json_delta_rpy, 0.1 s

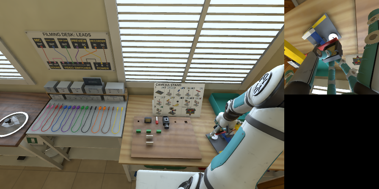R 466 -315 992, 15 -22 -96, 95 32 8, 13, tips 0 -15 147, 113 -37 128, 8 12 148, -9 12 149, -117 -38 125. Base. Camera 22 188 1720, 70 3 -71, 4 -100 0

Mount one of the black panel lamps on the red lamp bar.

{"arm": {"position": {"x": -0.5, "y": -0.2, "z": -2.8}, "grip": 0.00}}
